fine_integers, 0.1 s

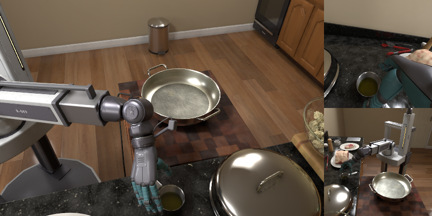R 736 48 84, 42 12 -90, 27 -96 0, 93, tips 15 -10 122, 21 103 119, 4 105 123, -13 105 119, -28 102 98. Camera 918 -265 737, -37 62 -69, 86 52 0
73580,4802,8447,-29715,-4044,-6892,9310,1484,-973,12204,2127,10339,11906,395,10508,12291,-1254,10537,11946,-2835,10150,9842

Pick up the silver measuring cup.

74900,5134,5852,-29715,-4049,-6900,9239,1484,-473,12204,2127,9939,12006,395,10008,12291,-1254,10037,11946,-2835,9850,10042
